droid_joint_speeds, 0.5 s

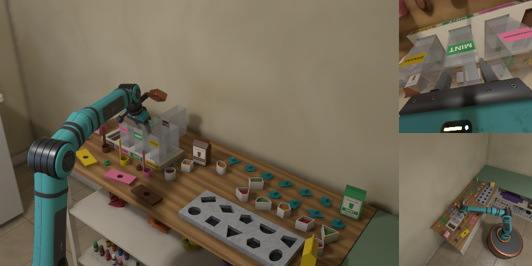R joints -42 11 85 -8 65 23, 657 505 138, 32 13 -94, -36 93 0, 58. Base. Camera 2 -1083 1103, 45 74 -50, 86 -51 2

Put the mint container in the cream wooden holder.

[0.00, 0.00, -0.01, 0.00, 0.01, 0.00, 0.37, 0.000, 0.000, 0.000]
